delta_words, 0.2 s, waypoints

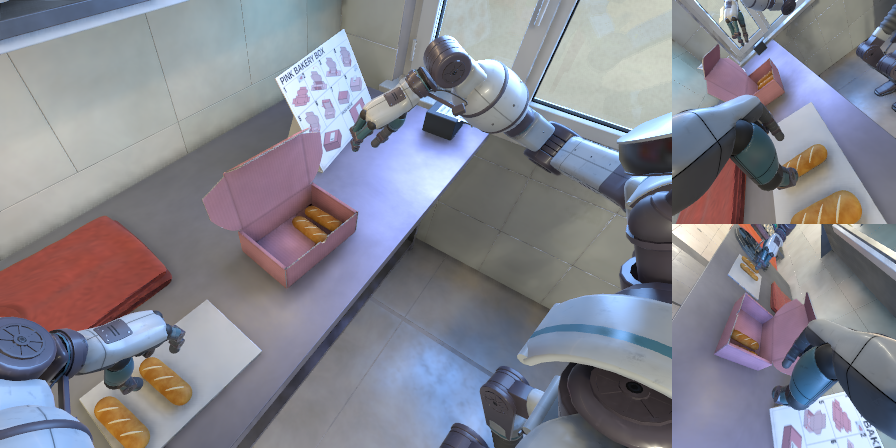R 98 536 772, -27 93 24, -86 -13 -49, 22, tips 22 29 153, 23 87 155, 8 54 93. L -284 648 260, -5 100 6, -59 2 -81, 36, tips 22 -19 153, 21 -96 154, 9 -54 93. Camera 738, 3 73 68, 100 -4 0

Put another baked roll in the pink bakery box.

R right 0 close 1t500500500i500500500m500500500 L down 28 away 1 close 7t500495500i501505500m500499500
